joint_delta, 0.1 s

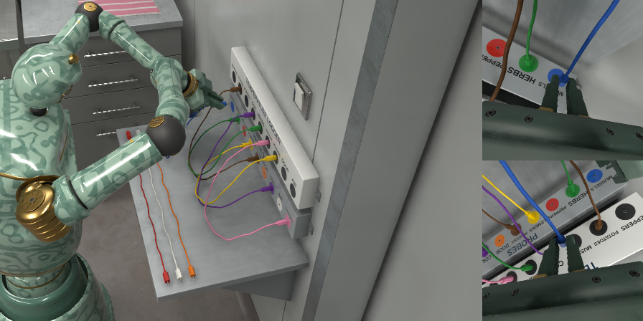R joints 125 -7 -101 80 -140 86 -95, 599 131 227, 74 11 -66, 13 94 30, 13. L joints 125 57 -124 116 -150 57 -101, 620 277 117, 74 -5 -67, -14 96 -23, 13. Torso joints 229. Base. Camera 220 -1159 1269, 24 68 -69, 96 -29 5

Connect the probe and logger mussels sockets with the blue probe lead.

R452512514445507402445487 L469498503447552394455487
